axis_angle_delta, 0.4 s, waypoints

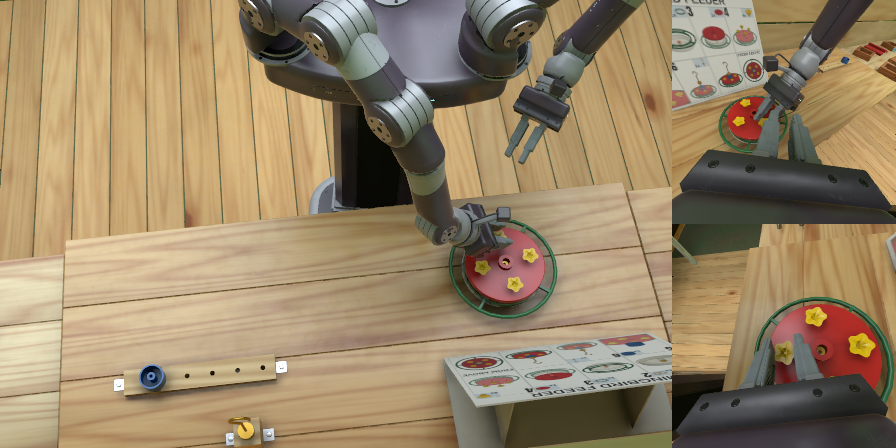R 259 261 79, -27 64 -72, 93 37 -1, 28. L 154 266 227, 80 -40 -45, -46 -89 -1, 18. Base. Camera 945 13 1589, -41 -5 -91, -9 100 -2

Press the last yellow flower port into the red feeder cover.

right position: 0.0 0.0 -1.0; rotation: 0.30 -0.68 -0.67 0.1; gripper: 0.0
left position: 0.0 0.0 0.0; rotation: 0.97 -0.25 -0.05 0.1
base: 0.0 0.0 0.0
